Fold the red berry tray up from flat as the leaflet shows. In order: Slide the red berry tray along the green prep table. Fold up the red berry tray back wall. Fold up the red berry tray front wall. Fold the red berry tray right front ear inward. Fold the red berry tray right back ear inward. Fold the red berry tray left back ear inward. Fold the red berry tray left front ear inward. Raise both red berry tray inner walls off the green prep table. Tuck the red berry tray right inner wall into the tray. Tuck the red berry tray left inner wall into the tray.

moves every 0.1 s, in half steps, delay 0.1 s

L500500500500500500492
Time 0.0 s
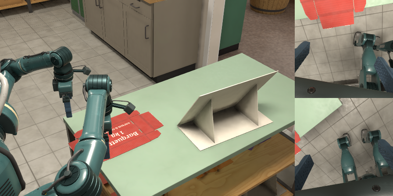C535 R468688455500600500520500402110e464650381 L426702524500600500519500402110e364678551

R511510488500500497500 L502502499500482500500
R529524469502500490497 L503504495500454500487e507510502
R541532456502500487500 L506506492500436500500
R546534452502500487500 L506504492500430500491e511510504
R544534453502500487500 L505506493500432500500e510506502
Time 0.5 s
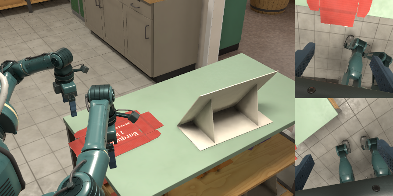C535 R476694446508600501520500402107e467653372 L427703522500600500557500418085e366681551

R543532455504502486496 L505506493500432500492e510502502
R543532455504502486500 L506506492500430500500e507506502
R544534453502500487500 L506504492500430500491e510504502
R541534453501500486500 L506506492500432500500
R543532455502500485497 L506506492500432500491
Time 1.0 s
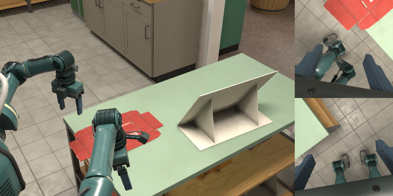C535 R487703434521598504519500402103e469658357 L429704520500600500595500470068e369682552

R543532455502500487500 L505506493500430500500
R543534452502502487500 L505506493500430500500
R531524465502502490500 L503504495500448500500
R514510485
hold
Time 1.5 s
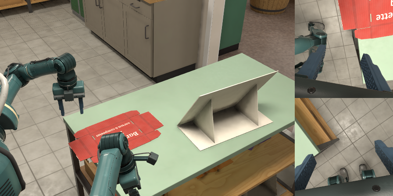C535 R496710424530595506519500402100e469662346 L430705519500600500598500519060e371684552

L501500502500500500500
hold
hold
hold
B499502499
B497505499
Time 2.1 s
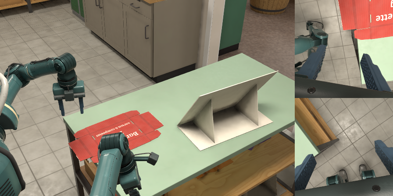C535 R496710424530595506518500402100e469662347 L430705519500600500598500519060e371684552

B495508498
R498500501 B494510497
B493512496
B492515496
B491517495
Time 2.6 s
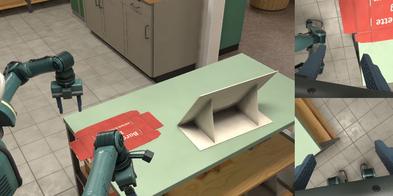C535 R492710428530595506517500401100e463662351 L427705523500600500598500517060e368684557

B490519495
B488521494
B487523493
B486524493
B485526493
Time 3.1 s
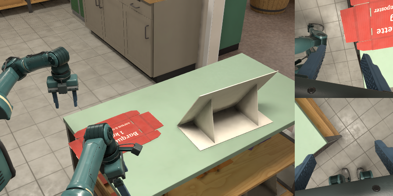C535 R483710436530595505515500401100e453662359 L421705533500600500599500515060e363684567

B484529492
B483531491
B482532490
B482533490
B481534490
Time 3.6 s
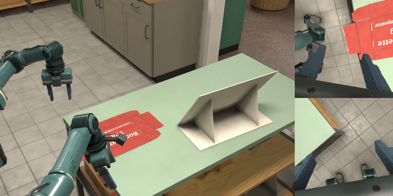C535 R472710447530595504511500401100e439662371 L412705546500600500599500512060e356684582

B480536490
B479538489
B479538489
B479538489
B479539489
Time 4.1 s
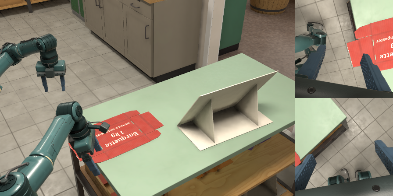C535 R458710461530595502507500400100e422662386 L403705562500600500600500508060e348684601

B478540489
B478540489
B478540488
B477541488
B477540488
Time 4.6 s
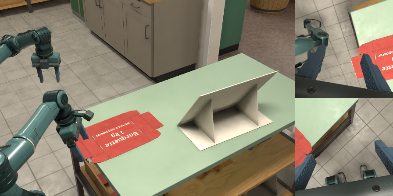C535 R444710476530595501503500400100e405662404 L394705580500600500600500503060e340684621

B478540489
B479540489
B479539489
B478538489
L499500498 B479537489
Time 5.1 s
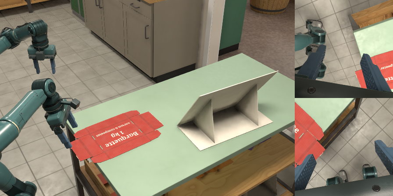C535 R431710492531595500499500400100e389662421 L385705598500600500600500499060e334684642

B480537489
B481536490
B481534490
B481532490
B482531491
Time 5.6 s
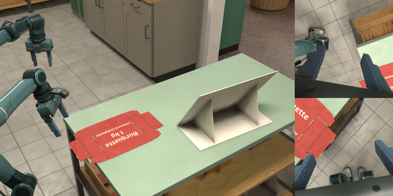C535 R420710507531595499495500400100e375662438 L378705614500600500600500495060e328684660

B483530492
B485528492
B486526492
B486525493
B487523494
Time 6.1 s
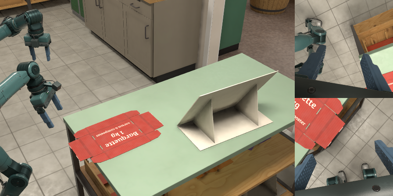C535 R412710519530595498492500400100e365662451 L373705627500600500600500492060e325684674

B489520494
B490518494
B491516495
B492514496
B494511497
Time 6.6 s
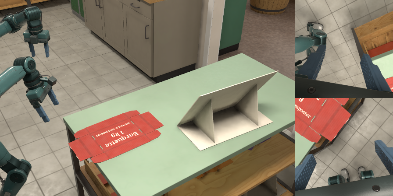C535 R407710526530595497490500401100e358662459 L370705636500600500600500490060e323684684

B495509498
B496506498
B498504499
hold
hold
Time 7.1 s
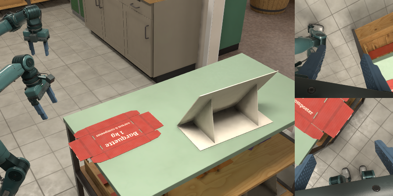C535 R405710529530595497489500401100e357662462 L369705638500600500599500490060e322684687

hold
hold
hold
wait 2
B500502498
B501505497
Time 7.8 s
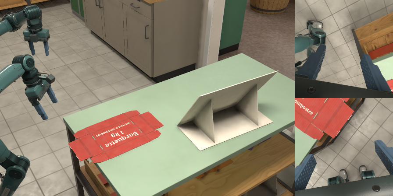C535 R405710529530595497489500401100e356662462 L369705638500600500599500490060e323684687

B501507495
B501509494
B501510493
B502512492
B502514490
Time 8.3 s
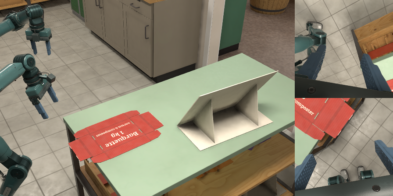C535 R406710530530595496487500401100e355662465 L372705641500600500599500487060e327684691

B502516489
B502518488
B503519487
B503521485
B503522484
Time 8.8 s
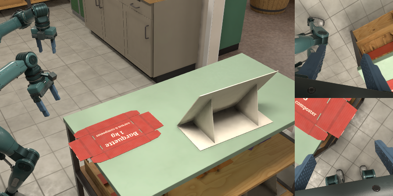C535 R407710534530595495483500402100e353662472 L378705646500600500599500483060e336684698

B503524483
B504526482
B504527481
B504528480
B504530479
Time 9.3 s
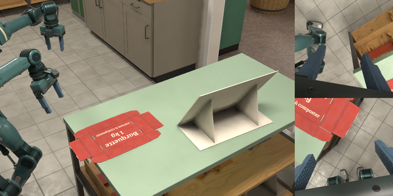C535 R409710539530595493476500403100e351662481 L388705653500600500597500476060e349684708

B505532478
B505532477
B505533476
B505535476
B505536475
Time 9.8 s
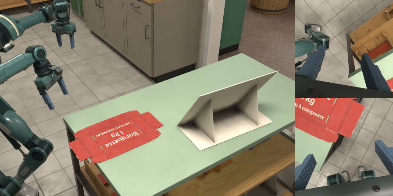C535 R411710545529595490467500405100e349662493 L400705660500600500595500468060e367684719

B505536475
B505537474
B506538473
B506538473
B506539473
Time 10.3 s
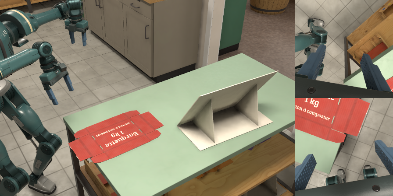C535 R415710553528595487458500409100e348662506 L416705668500600500591500459060e389684730

B506540472
B506540471
B506540472
B506540472
B506540472
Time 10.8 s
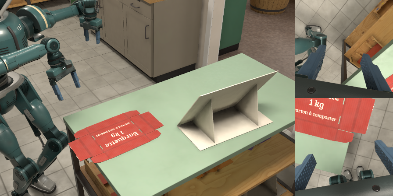C535 R420710560526595485449500414100e348662521 L433705674500600500586500449060e413684739

B506540472
B506541471
B506541471
B506540472
B506540472
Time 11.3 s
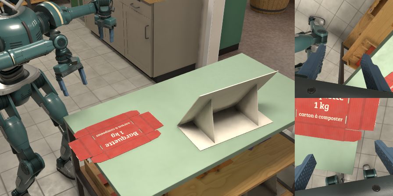C535 R426710567525595482440500420100e350662536 L451705679500600500580500440060e438684745

B506539472
B506539473
B506538474
B505537474
B505536474
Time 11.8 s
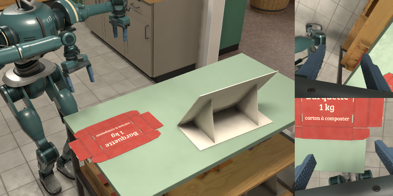C535 R432710572523595479432500427100e354662549 L469705682500600500573500432060e463684749

B505536475
B505535476
B505533477
B505532477
B505532477
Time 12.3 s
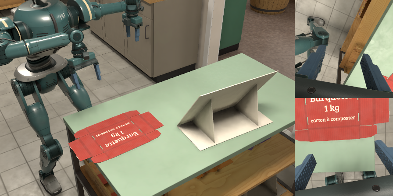C535 R438710577521595477425500433100e358662561 L485705682500600500567500426060e484684750

B504530479
B504528480
B504527481
B504526482
B503525483
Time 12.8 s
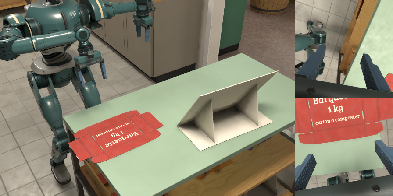C535 R443710580519595476420500440100e362662571 L498705682500600500561500421060e503684749

B503523484
B503521485
B503519486
B502518488
B502516489
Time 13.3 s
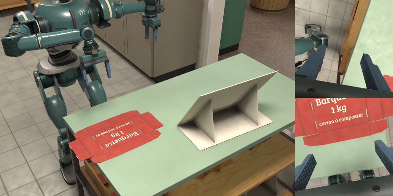C535 R448710582517595475417500444100e366662577 L508705681500600500556500417060e516684748

B502514490
B502512491
B501510493
B501508494
B501507496
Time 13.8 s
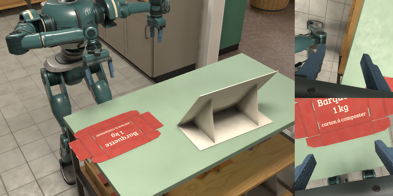C535 R450710584516595474415500447100e368662581 L514705680500600500553500415060e523684746

B501505497
hold
hold
hold
hold
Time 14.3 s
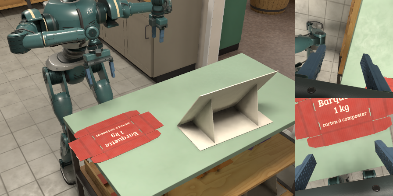C535 R451710584516595474415500448100e368662582 L515705679500600500553500415060e525684746

hold
R500502500 L500502500
R500512500e500512500 L500512500e500512500
R500528500e500528500 L500528500e500530500
R500544500e500540500 L500542500e500538503
R500552500e500546500 L500552500e498538507
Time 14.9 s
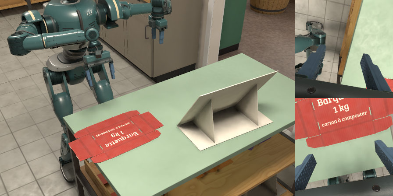C535 R451715584516595474415500448100e368667582 L515710679500600500553500415060e524689747

R500550500e500548500 L500552500e498542504
R500548500e500548500 L500548500e500544503
R500544500e500546500 L500544500e500546500
R500538500e500542500 L500538500e502548496
R500524500e500532500 L500524500e504544489
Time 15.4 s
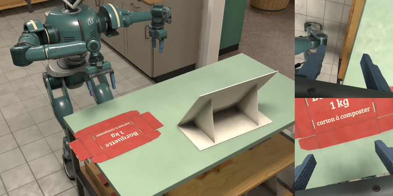C535 R451728584516595474415500448100e368680582 L515723680500600500553500415060e524701747

L500510500
R500502500
hold
hold
hold
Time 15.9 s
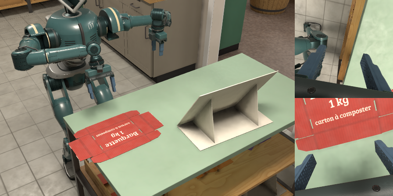C535 R451730584516595474415500448100e368682582 L515725679500600500553500415060e525704746

R515526463488498492500
R529550424475498484500
R533560410473498484500
R534558411471498483500
R537560414470496481500
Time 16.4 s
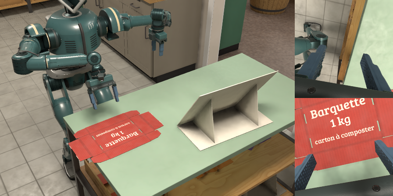C535 R457740569526588459416500446100e368689580 L515725679500600500553500415060e525704746

R536564420470496481500
R540576443475498484500
R540580470481498487500
R526552488
R509518498
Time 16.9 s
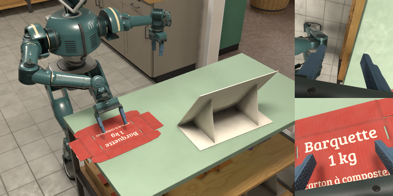C535 R467759554538573443417500444100e373701581 L515725679500600500553500415060e525704746

R500502500499500498500
hold
L500500500
R500502500
R500512500
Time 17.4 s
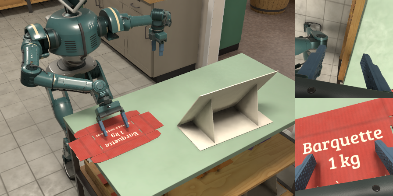C535 R467760554539572442417500444100e373701581 L515725680500600500553500415060e525704746

R497524500
R497526500
R499520498
R500512500
hold
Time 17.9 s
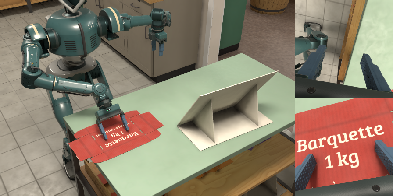C535 R467764554539572442417500444100e373704581 L515725680500600500553500415060e525704746

hold
R498510510 L493506480e509500476
R497508518 L486512459e516504454
R499508523 L483514451e517508450
R498508528 L481516448501498502500e516512443
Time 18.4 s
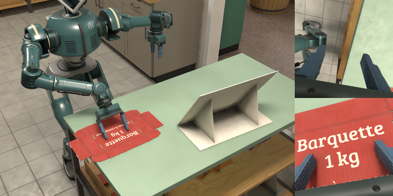C535 R467764556539571442417500444100e373704581 L513727673500600501553500415060e527705739

R496508544 L473520430e518516423
R495508555 L467524414500500503500e514506410
R495508563 L466526410500500503500e509494410
R494508569 L466524410501498502500e505482415
R495508573 L466526410e500476415
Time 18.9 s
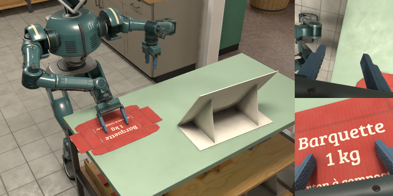C535 R465764570539571442417500444100e374704581 L504733651499600502554503416060e530705716

R495508576 L465526408501498502500e494472415
R495508579 L466526407e488478414
R494508578 L468526409
R492508579 L466526410500500503500
R494508578 L465526408
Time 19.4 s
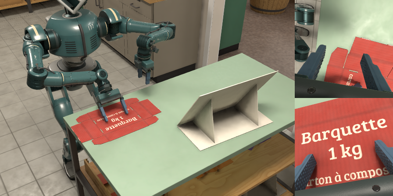C535 R464764589539571441417500444100e380706583 L495740626498600504554504416060e526701691

R494508575 L466526407500498503500
R494508569 L468526409
R494508566 L466528410
R493508559 L465530408500500503500
R495508552 L466534410
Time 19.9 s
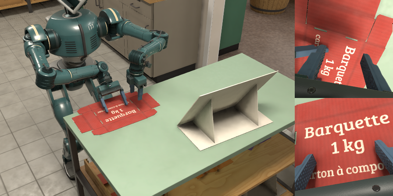C535 R463764606539571441417500445100e389708587 L486747601497600505555506417060e513704668

R496508541 L469542416500498503500
R497508524 L473562430e441514445
L480568451e454522463
L492542475
R498508504 L498516494
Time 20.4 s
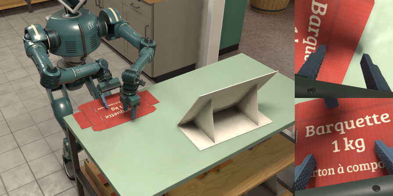C535 R462764611539571442417500445100e392709588 L480760585497600506556507417060e500708656

hold
hold
R500512503 L497514505500506500500
R502514499 L492528512500510500500
R502516499 L494530508
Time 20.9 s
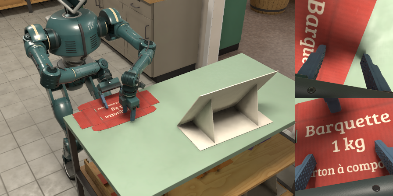C535 R462764611539571441417500445100e392709588 L479764587497600505552506415060e500710657

L500522503500502500500
L500518500
hold
hold
L498512507
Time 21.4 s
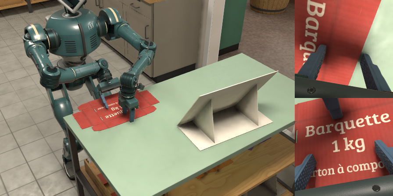C535 R462764611539571441417500445100e392709588 L479764587498600504552504415059e501710657

L496506511
L495504512
L494502511
L497496508
L497488508
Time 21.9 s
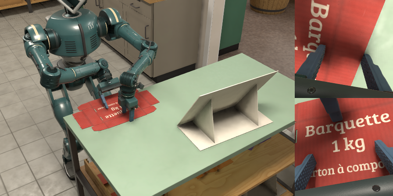C535 R462764611539571442417500444100e392709588 L478764588498600504551504414062e502711658

L495484507
L497488505
L502506499
L505522490
L500520497
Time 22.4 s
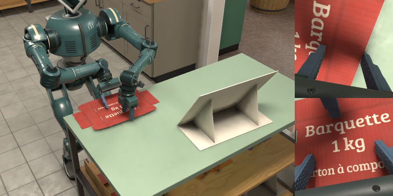C535 R462764611539571442417500444100e392709588 L479764588497600505551506414060e501711657

L495504507
L494490511
L495474512
L489464521
R500514497 L484462530e516478510
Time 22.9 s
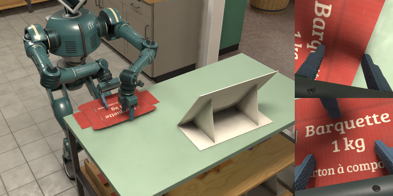C535 R462764611539571442417500444100e392709588 L478759589498600503552504415062e503709659

L476470540
L473482545
L476488542
L478500541
L478512538
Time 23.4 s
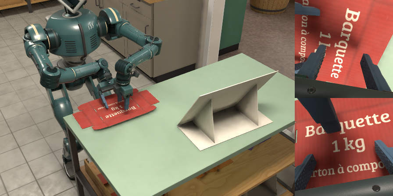C535 R462764612539571442417500444100e392709588 L470755602497600505552505415060e509707664

L479518534
L489514521
hold
hold
hold
hold
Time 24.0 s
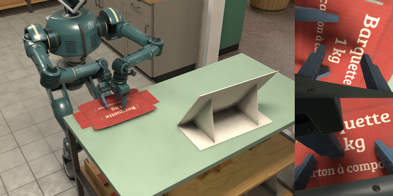C535 R462764612539571442417500444100e392709588 L468757605497600505552506415060e510709666

hold
hold
L502502496
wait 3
L520504472
L539504442
